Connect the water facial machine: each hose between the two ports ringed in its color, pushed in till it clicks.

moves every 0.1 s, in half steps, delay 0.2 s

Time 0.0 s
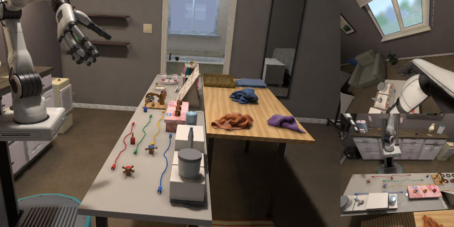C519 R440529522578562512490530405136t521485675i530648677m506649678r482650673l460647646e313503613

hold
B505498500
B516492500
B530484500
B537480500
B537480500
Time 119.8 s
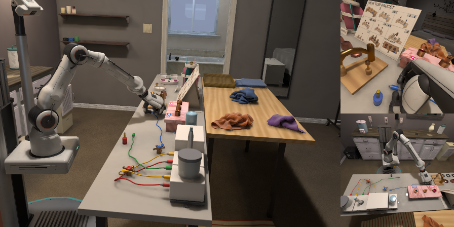C519 R481663714494593536598500517015t524541655i524593656m509562604r486557592l469556584e386553621

hold
hold
hold
R500496496
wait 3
R498476498
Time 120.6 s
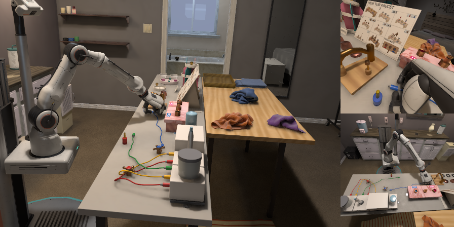C519 R481663714494593536598500517015t524541655i524593656m509561605r486557594l470555585e386553621

R497456494500502500500
R496448480500514500500
R496458462500526502500
R494472452500534502500
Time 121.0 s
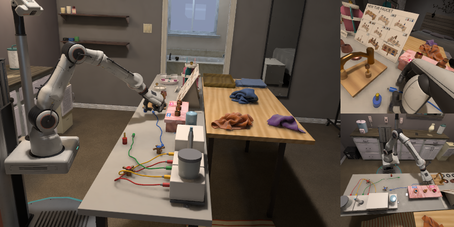C519 R481656712495593536599500513015t524541655i524593656m509561605r486557594l470555585e383551618

R494484448500538502500
R494492450500538500500
R494492448500538500500
R494492448500538502500
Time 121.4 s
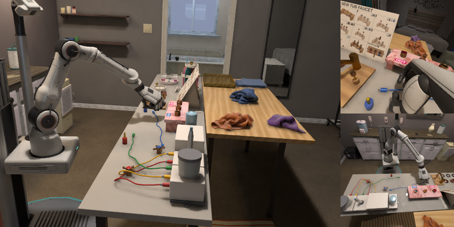C519 R481652701504593537599501486015t524541655i524593656m509561605r486557594l470555585e377547614

R494494448500538502500
R494494448498538502500
R494494450498538502500
R494492450500538502500
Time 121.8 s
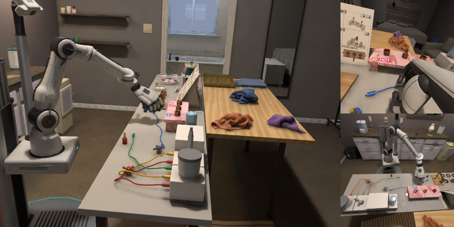C519 R480651690514593535591502459015t524541655i524593656m509561605r486557594l470555585e373546612

R494492450500538502500
R496494448500538504500
R498496448500538504500
R498496450498538502500
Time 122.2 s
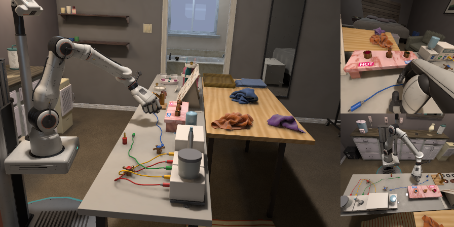C519 R480649678523592531573505432015t524541655i524593656m509561605r486557594l470555585e372545611

R498496450498538502500
R500498450500538502500
R500498450500538502500
R500498450500538502500
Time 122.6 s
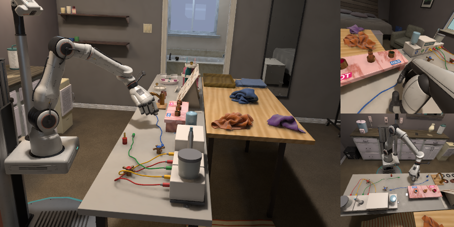C519 R480648668529592525554505416015t524541655i524593656m509561605r486557594l470555585e373545612

R502498449500538502500
R504498449500538502500
R506498451500538502500
R506500451500538502500
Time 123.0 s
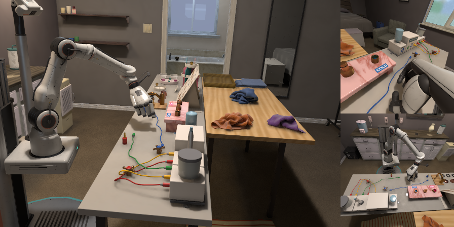C519 R481647657534592516528507404015t524541655i524593656m509561605r486557594l470555585e375546613

R506500451500538502500
R506502449500540500500
R508500449500538500500
R510500448502538500500
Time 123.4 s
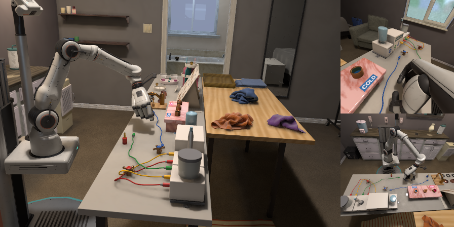C519 R483647646537593507499507400015t524541655i524593656m509561605r486557594l470555585e380548614

R510500448502538500500
R512502448500538500500
R512502450500536500500
R512504450502536500500
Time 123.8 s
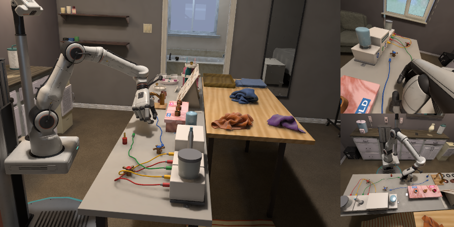C519 R485648635538592497471509405015t524541655i524593656m509561605r486557594l470555585e386551615

R514502450502538500500
R514502450500538500500
R516502450500536500500
R516504450502536500500
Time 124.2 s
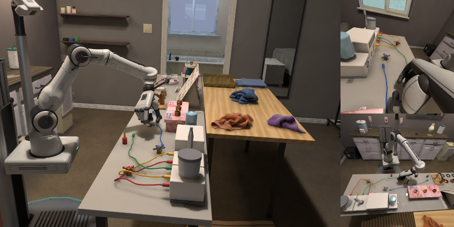C519 R489649623535593486443510419015t524541655i524593656m509561605r486557594l470555585e394555614

R516504448502538500500
R514504448502538498500
R516502448502538498500
R516502448502536498500
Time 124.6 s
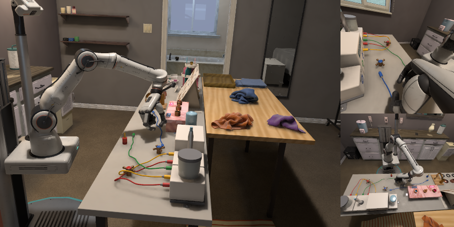C519 R492650613531593479424511436015t524541655i524593656m509561605r486557594l470555585e402560612

R516504448500536500500
R514504450500534500500
R515502456502532500500
R510500465502526498500
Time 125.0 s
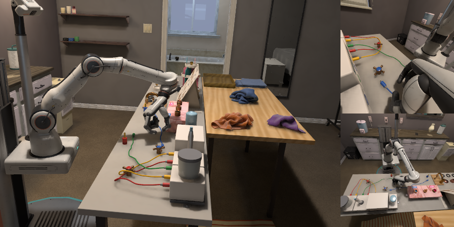C519 R495650602524593472410511459015t524541655i524593656m509561605r486557594l470555585e411566608

R507500475500516498500
R503500488
R500498496500502500500
R498498500
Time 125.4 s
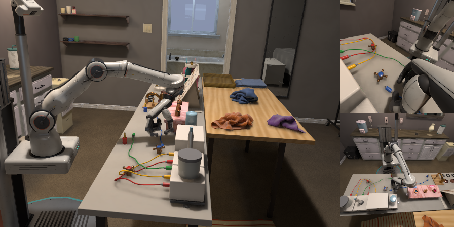C519 R497651596521593469405512472015t524541655i524593656m509561605r486557594l470555585e415569606

hold
hold
hold
R501510488500504496500
R501522478501510494500
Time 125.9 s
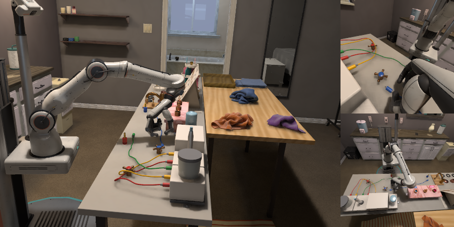C519 R497651596521593469405512472015t524541655i524593656m509561605r486557594l470555585e415570606

R503534473501512494500
R501538474501510494500
R500536482502506496500
R499528492
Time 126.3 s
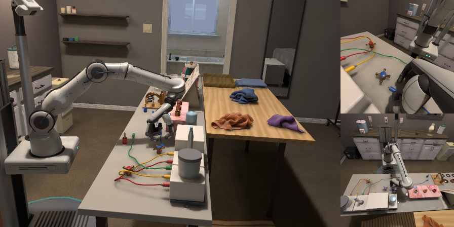C519 R497658591522592468403516480015t524541655i524593656m509561605r486557594l470555585e416570603

R498522498
R498514500
R498504500
Ri500500501
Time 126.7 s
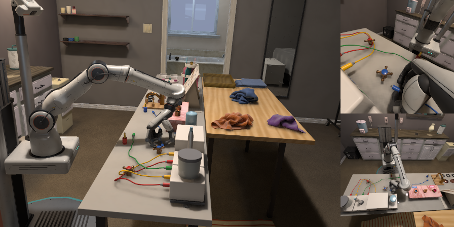C519 R497663590523592468403517481015t524541655i524592656m509561605r486557594l470555585e417571603

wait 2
R500502502
Rt500503500i500499501
Rt500505500i500496501
hold
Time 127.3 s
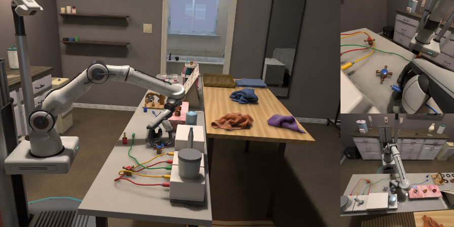C519 R497663590522592468403517481013t524542655i525591656m509561605r486557594l470555585e417571603

Rt500503500i500496501
R498502500t500502500i500496501
Rt500502500i500496501
R500502500t500503500i500496501
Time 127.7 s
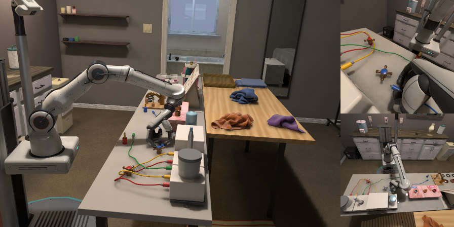C519 R497663591522592468403517481007t524546655i525587656m509561605r486557594l470555585e417571603

Rt500498500i500496501
Rt500498500i501495501
Ri501495500
Ri501495500
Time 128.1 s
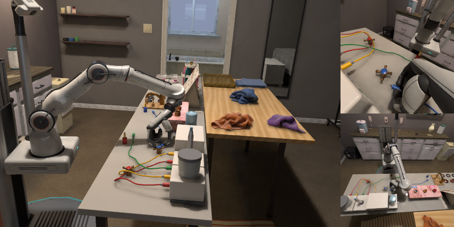C519 R497663591522592468403517481004t524546655i526580657m509561605r486557594l470555585e417571603

Ri500495500
Rt500503499i499500500
Rt501509497i501496497m500500498r500501498l500500498
Rt502515494i502491494m500499495r500500496l501500496
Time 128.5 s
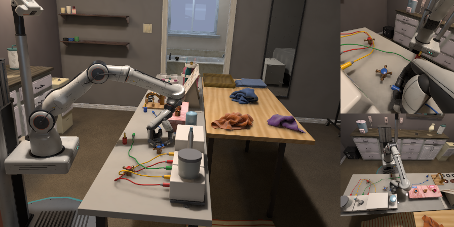C519 R498663591523592468403517481003t524545655i526576657m509561605r486557594l470555585e417571603

Rt502518493i503486492r500500496
R498494498t501514494i502488493m500500495r500500496l501501496
R498480498t501510497i501490495m500500495r500500496l501501496
R498460496t501506498i500492496r500500496
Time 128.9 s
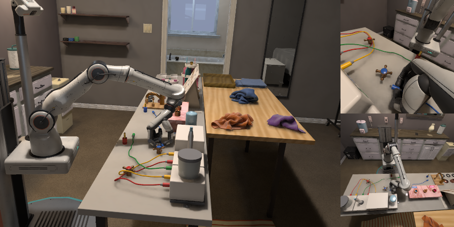C519 R498663591523592468403517481000t524549654i528577657m509561600r486557589l470556581e417571603

R499442488498492502500m500500496r500501496l500501497
R499438474497484508500t501507497m500500496r500501496l500501497
R498448462495476513500t502509496i501490494m500500496r499501496l500501497
R497464456494470515500t502511495i501489493m500500496r499501496l500501497
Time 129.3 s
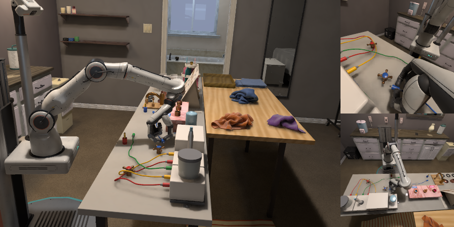C519 R497651587522593469405513472000t524549654i527577657m509561594r486558584l470557576e415568602

R495474454491468513500t502513494i502487492m500501497
R495480454493468511500t502514494i503486492m500502498r500502498l500501498
R497486458495466509500t502516493i503484490m500502498
R497490460495466507500m500502498r500502499l500501499
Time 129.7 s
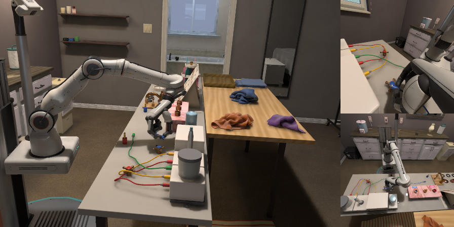C519 R497646579521593471412505452000t524549654i527577657m509562590r486559581l469558573e411564600

R496496462495466505500r499502499
R496500462496464502500
R498502464498464500500
R496504468498464500500
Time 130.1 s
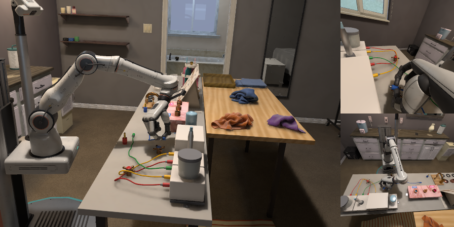C519 R497646570526593475430500428000t523549655i533576657m509564589r485561580l469560572e404558598

R497506472494464501500t504516492
R497506476492466503500
R496506480488468503500
R496506484486468504500
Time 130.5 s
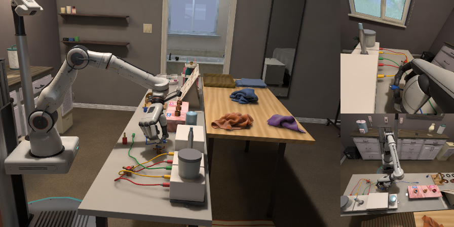C519 R497647564530593479452496413000t524549655i533576657m509564589r485561580l469560572e395552596

R497506490484468504500
R495508493482470504500t505516492
R495508495480472504500
R496508496482476504500
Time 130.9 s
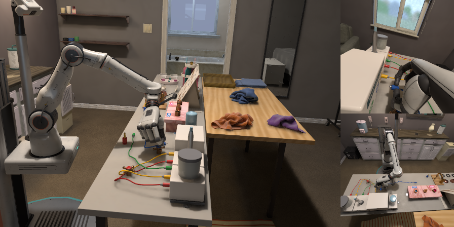C519 R497649562532592476471485405000t524549655i533576657m509564589r485561580l469560572e390549596

R498504498486482504500
R498502498492488503500
R498500498496494500500t506517492i497484490
Rt506513494i496487492r500501499
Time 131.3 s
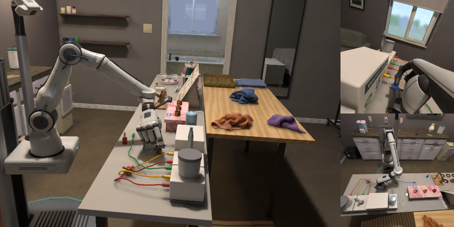C519 R496650561532590472486475404000t524549655i533576657m509564589r485561580l469560572e388548596

Rt504508496i496492495l500500499
R498500498500500500500t502507497i501493496
Rl501500500
hold
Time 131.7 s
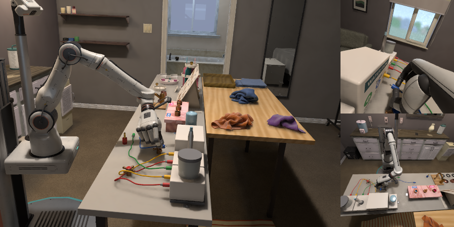C519 R496650561533590471487474404001t527548655i526577657m509564589r486561579l468560572e388548596

R500498500
R510500501500498500500
R520504502500496502500
R532508500500494502500
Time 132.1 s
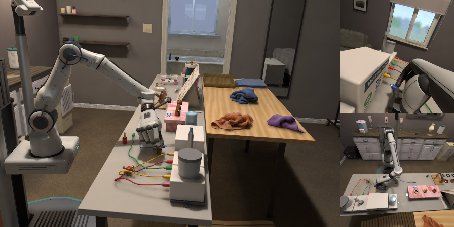C519 R497650561533590472487474404001t526548655i526577657m509564589r486562579l469560572e389549596

R536508500500492502500
R530504500
R520498500t501509496i502492495
R512498499t501508497
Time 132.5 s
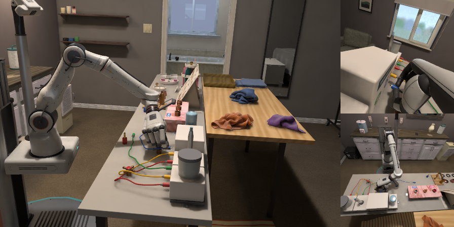C519 R505652562532591473492474404001t526548655i526577657m509564589r486562579l469560572e394551597

R506498497i501493496
R504498498
R502500498
R502502498
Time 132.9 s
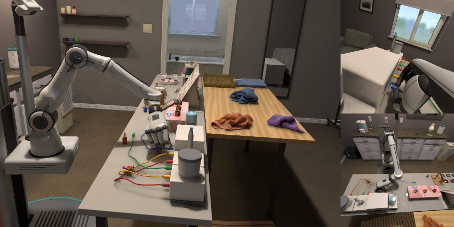C519 R507652561533591473492474404001t526548655i526577657m509564589r486562579l469560572e395552597

R502500496
R504498498500504498500i502492495
R504496498500508496500t501510496i502491495
R504496500500508498500t501512495i502489493
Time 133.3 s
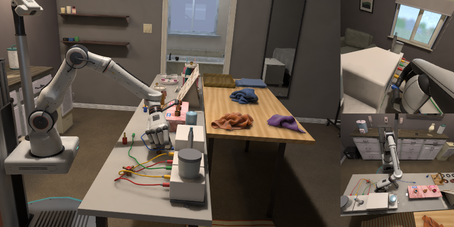C519 R507653561533590473491474404001t525548655i526577657m509564589r486562579l469560572e396553597

Rt502513494i502487492
Rt503515493i503486491
Rt503516493i503484490
hold
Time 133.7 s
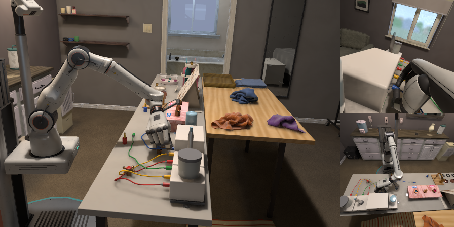C519 R508652561533590471487474404000t524549654i526577657m509564589r486562579l469560572e397554597

Ri502484490
Ri498483488
hold
Rt505513494i502485490
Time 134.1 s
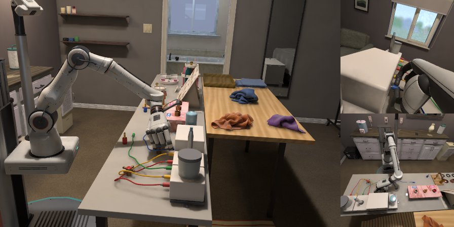C519 R508652561533590471487474404000t523550655i527578657m509564589r486562579l469560572e398554597

R500498498500502498500t505511495i502487492
R502498498500504498500t504509496i501489493
R506496497500506498500t504508497i502490494
R508496497500506498500t504510496i502489493
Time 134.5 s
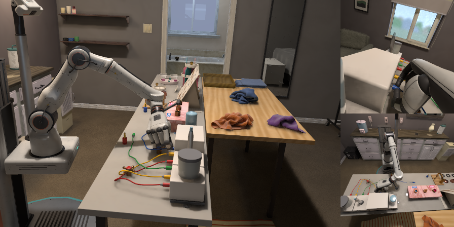C519 R508652561533590471485474405000t523549654i526577657m509564589r486562579l469560572e398554597

R510494497500506498500t505512495i503487492
R512494497500508498500t505514494i503486491
R513496494500508498500t504516493i503484490
R513496494500506498500
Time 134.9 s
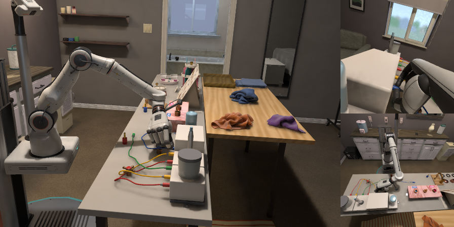C519 R509652561532589469480474405001t524549655i527577657m509564589r486562579l469560572e400556598

R511494495500504498500
Rt505516493i499484489
hold
hold
